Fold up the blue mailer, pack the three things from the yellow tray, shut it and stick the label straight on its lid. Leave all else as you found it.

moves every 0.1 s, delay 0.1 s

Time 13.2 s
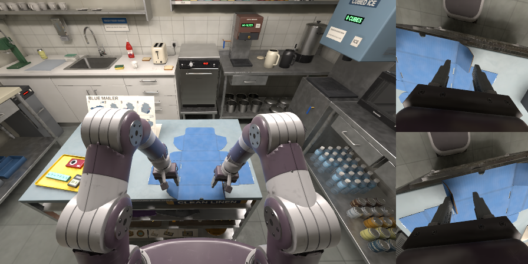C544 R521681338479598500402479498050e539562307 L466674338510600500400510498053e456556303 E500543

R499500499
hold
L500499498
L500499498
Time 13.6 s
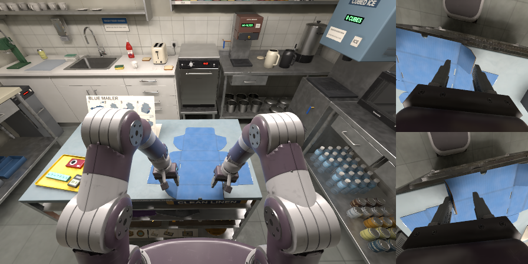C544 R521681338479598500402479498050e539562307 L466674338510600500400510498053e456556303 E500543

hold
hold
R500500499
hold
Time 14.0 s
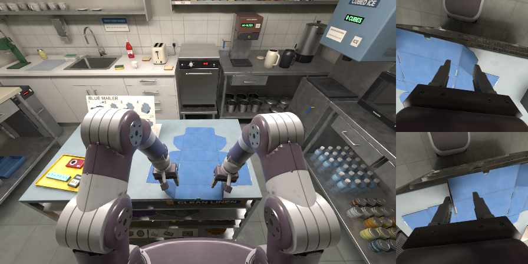C544 R521681338479598500402479498050e539562307 L466674338510600500400510498053e456556303 E500543

hold
hold
hold
hold
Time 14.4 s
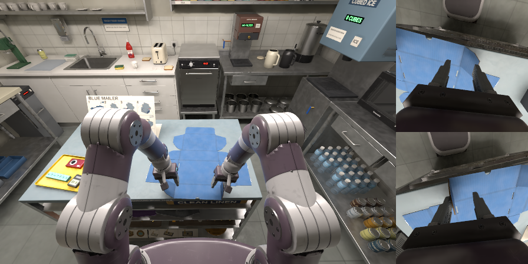C544 R521681338479598500402479498050e539562307 L466674338510600500400510498053e456556303 E500543

L491508501501501501500
L483518504501502502500
L487523503
L495523501
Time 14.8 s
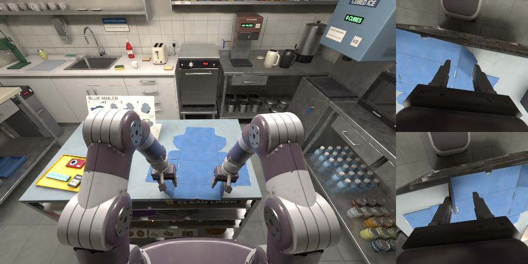C544 R521681338479598500402479498050e539562307 L461679339508600500400508500053e454561308 E500543

L500521499
L503516498
L514502499
L525490499500501499500
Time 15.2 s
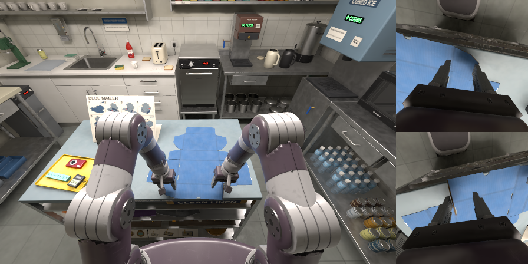C544 R521681338479598500402479498050e539562307 L462688339508600500400508500053e457565311 E500543

L526485498500501497500
L522487498500500495500
R498499500500502500500 L521489499500500494500
R494500500500503500500 L523493499500500493500
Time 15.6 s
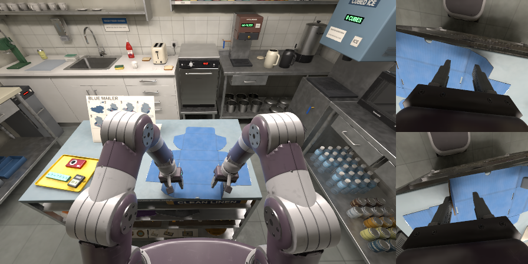C544 R521681338479598500402479498050e538562307 L472682339512599500401512501053e460562308 E500543

R489501500501502502500 L524497499500500491500
R485503500501501506500 L524501499500500489500
R481510500500500508500 L523510499500500489500
R480518500500500509500 L521518499500500490500
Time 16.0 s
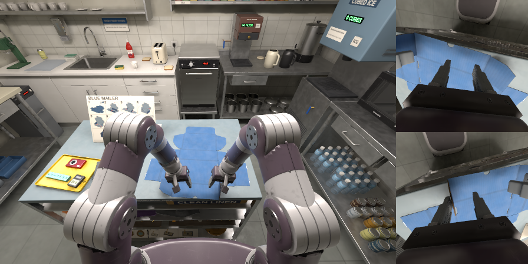C544 R516682339474596501404474501050e537565308 L483682339525597500403525501053e462565309 E500543

R486520501501500507500 L514520500500500492500
R492518500501500504500 L508518500
R496513499500500502500 L502513499500500498500
R499509498 L500509499
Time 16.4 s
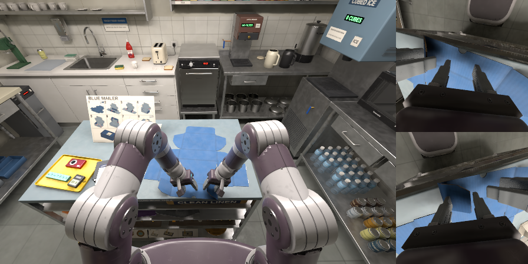C544 R511691339467594501406467501050e536572311 L489690339533594500406533501053e463572312 E500543

R500505499
R501500499 L500499498
R501488499500500498500 L500488498501500502500
R501476498500500496500 L500475499501500504500
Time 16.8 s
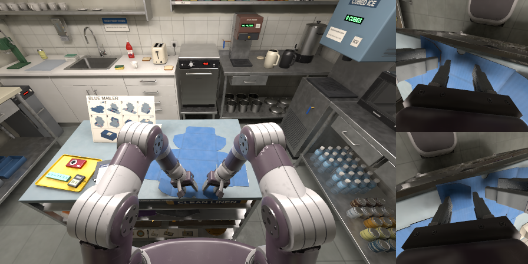C544 R511691339466594500406466501050e536571311 L488691339534594500406534501053e463571311 E500543

R502468498500500493500 L498467499500500507500
R506466498500500489500 L494467498500500510500
R513468498499500488500 L488469499500500512500
R517472498499500489500 L484472499499500511500
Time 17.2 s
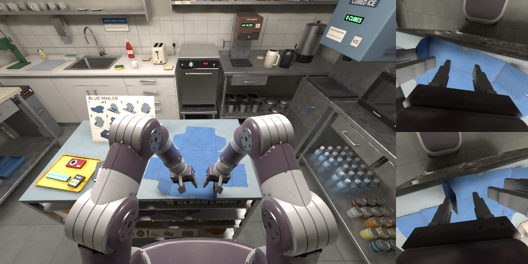C544 R512678339478598501402478501050e534559305 L487678339522597501403522501053e465559305 E500543

R512483499500500492500 L488483500499500507500
L495494499500500503500
R501499500 L499499499
hold
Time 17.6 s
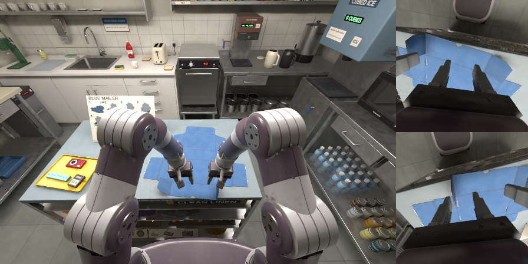C544 R516672339486599501401486501050e534556302 L483672339514599500401514501053e464556302 E500543

hold
hold
R500498498
hold
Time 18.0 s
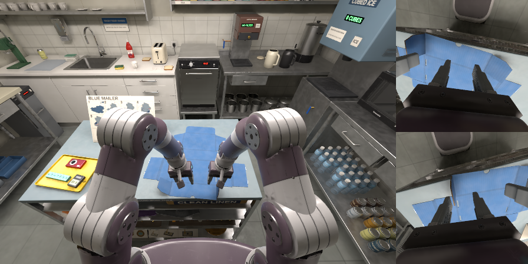C544 R516672338486599501401486501050e534556302 L483672339514599500401514501053e464556302 E500543

hold
hold
R507500498500505497500 L480502503500501501497
R513504497499508494500 L462505506500502502500
R509515498499506496500 L462505505500503502500
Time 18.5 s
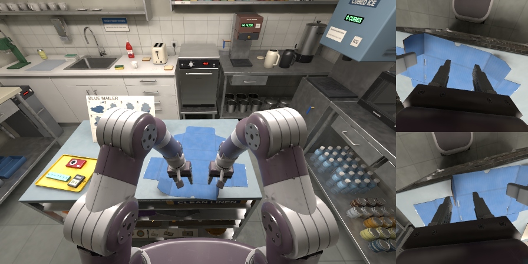C544 R518672338489599501401489505050e534556302 L477673340513599500401513502050e460557304 E500543

R502528499500502498500 L471503504500502503500
R500533500 L476502504500502503500
R500533500 L476502504
R500532499 L467504505501502502500
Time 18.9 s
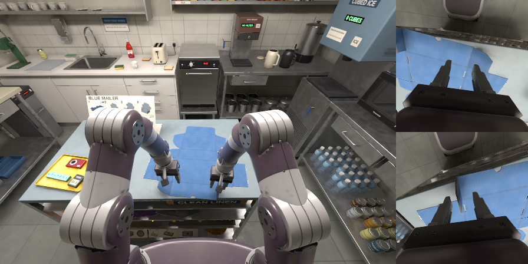C544 R520684338492600501401492509050e532565310 L465674342511599499401511505050e455558306 E500543

R500528499 L461506506501503503500
R500518499 L473508503
R500508499 L490510501
R500504499 L500512499
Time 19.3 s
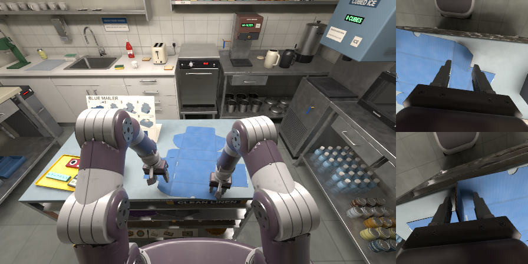C544 R520695338493600501401492508050e531571315 L453678344509600500401509508050e449561308 E500543

R501503499 L501515498
R501503499500500501500 L500515499
L500515500
L501513500
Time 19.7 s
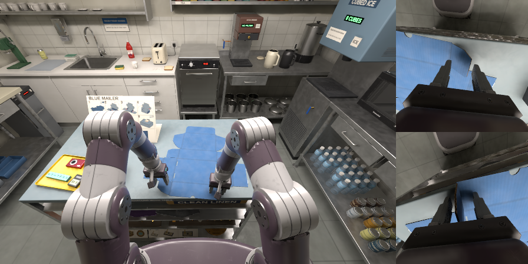C544 R520695338492600501401492508050e531572315 L452684344508600500401508508050e449565313 E500543

L501512500
L501507500
hold
hold
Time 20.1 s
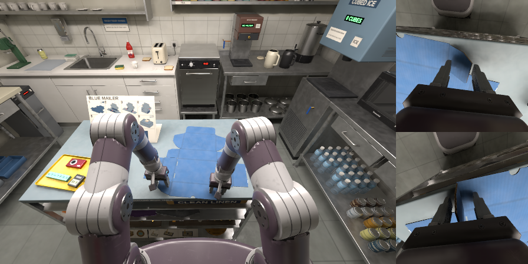C544 R520695338493600501401493508050e531572315 L453689344508600500401508508050e449568315 E500543

L501498499
R499502499 L502498499
R493501500 L504498499
R486500500 L507496498
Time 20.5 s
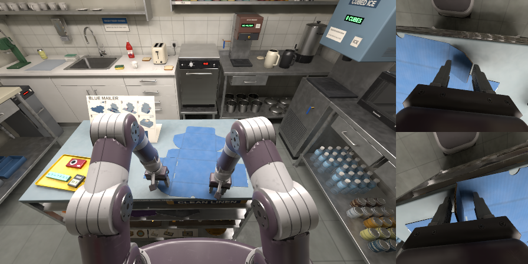C544 R519695338493600501401493508051e530572315 L453688344508600500401508508050e449568315 E500543

R485499501 L512492497
R489499501 L516488497500500499500
L519487498500500497500
L520488497499500496500
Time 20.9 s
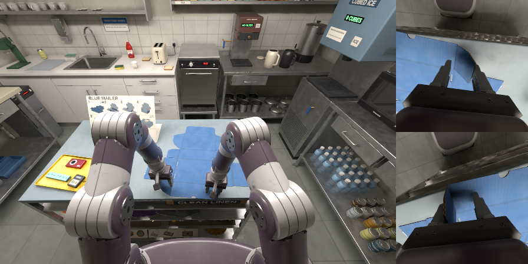C544 R515695338493600501401492508050e528572315 L460684343510600500401510508050e453564312 E500543

R499499500 L522490497499500494500
L524493497499500493500
L524497497500500491500
L524501497500500489500
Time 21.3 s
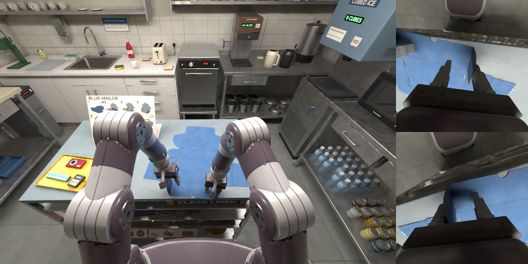C544 R514695338492600501401492509050e527572315 L469681343519598499402519508050e455563310 E500543

L523510498499501489500
L521518498499501490500
L515520498500500493500e502519514
L507518498500499496500e501516512
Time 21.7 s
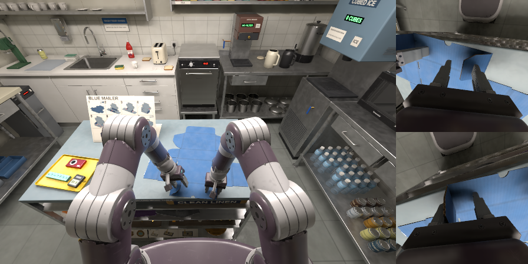C544 R514695338492600501401492508050e528572315 L478688342532595498406532508050e457570314 E500543

L502514499500500498500e499512509
L500509499500500499500
L500505499
R501499499 L500502499
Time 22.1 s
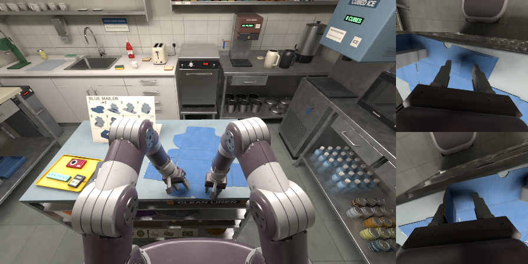C543 R514695339492600501401492508050e527572315 L478691342533594498406533508049e457573317 E500543

R507494499 L500491499500500501500
R513486498 L500478499500500504500
R512471497 L498468499501500507500
R508459497 L495465498501500510500
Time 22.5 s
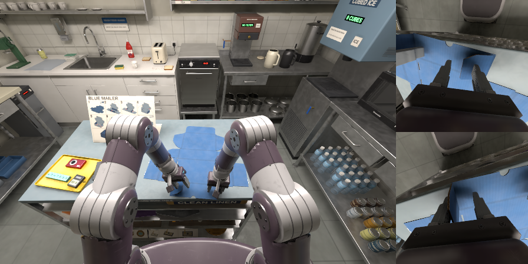C544 R518689338491600501401491509050e531566311 L478684342528596498404528508050e458565311 E500543

R504455497 L488467499501500512500
R502459498500500499500 L484472500501500511500
R500475499 L488483501500500507500
R499491500 L494494500
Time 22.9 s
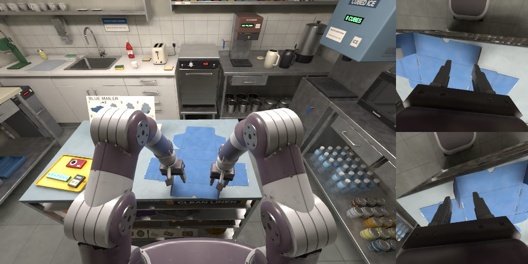C543 R519673338492600502401492508050e534556302 L473672343514599499401514508050e459557305 E500543

L498499500500500501500
hold
hold
hold
